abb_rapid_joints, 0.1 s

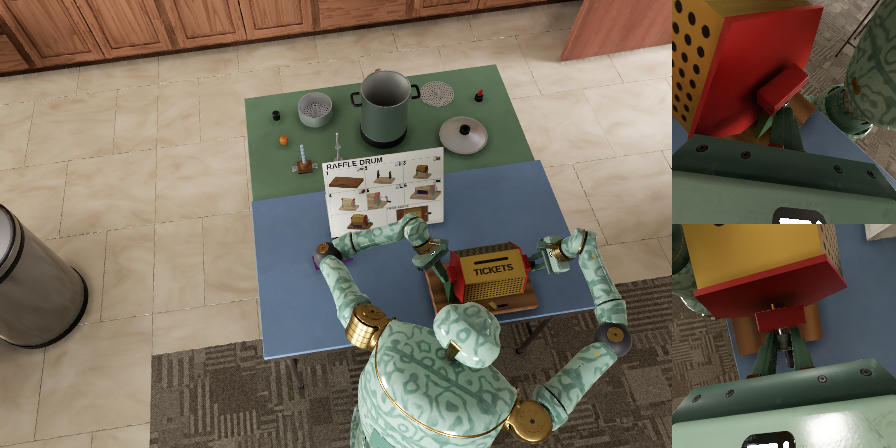R joints 118 23 -101 65 -81 96 -124, 623 -87 153, -16 42 -89, 74 65 17, 20. L joints 69 55 -48 117 -92 91 -79, 443 133 130, -20 -73 -65, -97 26 1, 0. Torso joints 172. Base. Camera -304 5 1758, 39 29 -87, 53 -84 -4
T_ROB_R: MoveAbsJ [118.3,23.4,-101.2,65.1,-81.4,95.5,-124.4], vmax, fine, tool0;
T_ROB_R: g_MoveTo 20.3;
T_ROB_L: MoveAbsJ [69.4,55.0,-47.6,116.9,-92.4,91.5,-78.7], vmax, fine, tool0;
T_ROB_L: g_MoveTo 0.0;
Set_torso [172.2];
Set_base [0.0,0.0,0.0];

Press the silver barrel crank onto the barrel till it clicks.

T_ROB_R: MoveAbsJ [117.8,22.8,-101.4,61.8,-80.6,97.9,-128.5], vmax, fine, tool0;
T_ROB_R: g_MoveTo 0.0;
T_ROB_L: MoveAbsJ [67.5,57.2,-46.1,118.7,-91.4,89.6,-78.6], vmax, fine, tool0;
